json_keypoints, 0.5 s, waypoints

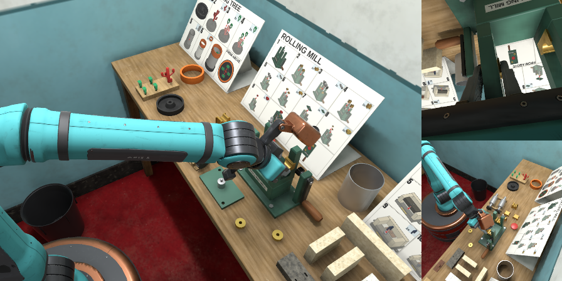R 688 -271 150, 66 -10 -75, 16 99 0, 29. Camera 226 -553 800, 43 53 -73, 77 -64 0
{"arm": {"points": [609.0, -258.7, 239.9, 683.9, -295.4, 150.2, 691.6, -247.0, 150.2]}}

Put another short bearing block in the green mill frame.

{"arm": {"points": [609.2, -258.8, 210.4, 686.4, -281.1, 120.8, 689.6, -261.4, 120.8]}}
